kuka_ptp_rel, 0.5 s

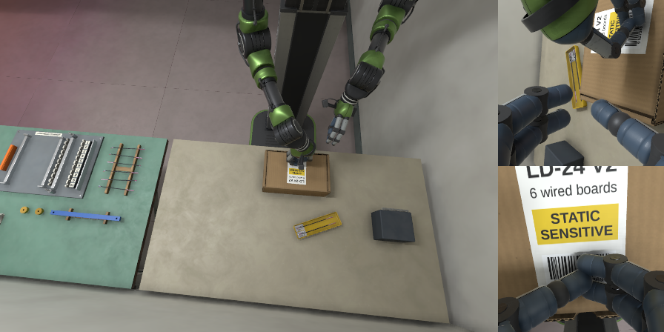R joints -24 -1 85 38 -69 103, 428 1 91, 5 0 -100, 1 -100 0, 0, tips 0 0 136, 12 6 141, -12 6 141. L joints -21 -32 123 6 -75 10, 377 102 207, 78 -25 -57, -59 -1 -81, 16, tips 0 17 146, 12 -15 146, -12 -16 147. Torso joints 798. Base. Camera 803 -155 995, -35 -4 -94, -9 100 -1

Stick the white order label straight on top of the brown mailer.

R: SET_thumb({thumb_x 0.0, thumb_y 11.3, thumb_z -4.1})
R: SET_index({index_x 0.0, index_y -9.5, index_z -2.3})
R: SET_middle({middle_x 0.0, middle_y -9.5, middle_z -2.9})
L: GRIP(15.6)
